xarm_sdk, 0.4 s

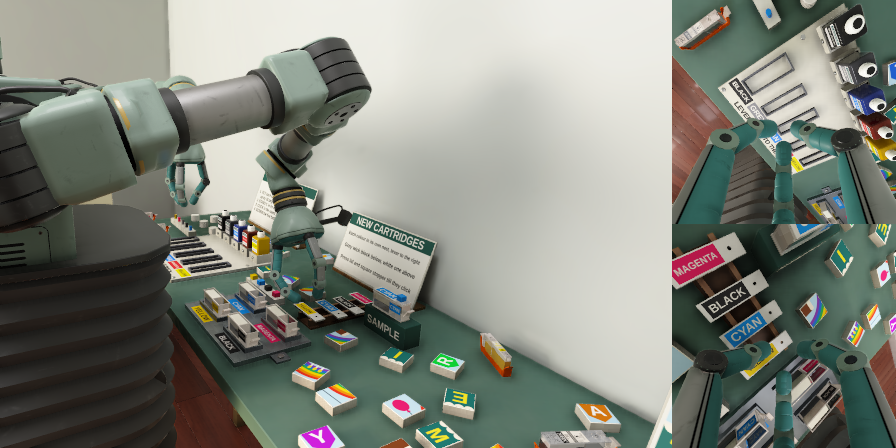R 459 -87 57, -1 -50 -87, -87 -42 25, 32, tips 0 -24 146, 21 12 147, -21 12 146. L 395 383 129, 0 0 -100, 100 -2 0, 17, tips 0 16 147, 14 -8 147, -14 -9 146. Base. Camera 42 -746 390, 56 79 -26, 82 -56 5
right.set_servo_cartesian([458.8, -86.9, 57.3, 163.8, -25.2, -56.9])
right.set_gripper_position(192)
right.move_thumb(0.0, -24.0, 146.5)
right.move_index(20.6, 12.0, 146.9)
right.move_middle(-21.1, 11.8, 146.4)
left.set_servo_cartesian([395.4, 383.4, 128.8, 179.9, 0.1, 89.1])
left.set_gripper_position(101)
left.move_thumb(0.0, 16.5, 146.7)
left.move_index(14.5, -8.3, 146.7)
left.move_middle(-13.9, -8.5, 146.4)
base.move(0.0, 0.0, 0.0)

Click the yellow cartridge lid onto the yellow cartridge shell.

right.set_servo_cartesian([459.2, -87.7, 53.4, 163.8, -25.6, -56.9])
right.set_gripper_position(194)
right.move_thumb(0.0, -24.6, 147.0)
right.move_index(20.9, 12.3, 147.0)
right.move_middle(-21.4, 11.8, 147.1)
left.set_servo_cartesian([395.6, 383.0, 128.9, 179.9, 0.0, 89.1])
left.set_gripper_position(102)
left.move_thumb(0.0, 16.2, 146.6)
left.move_index(14.2, -8.6, 146.4)
left.move_middle(-13.8, -8.6, 146.4)
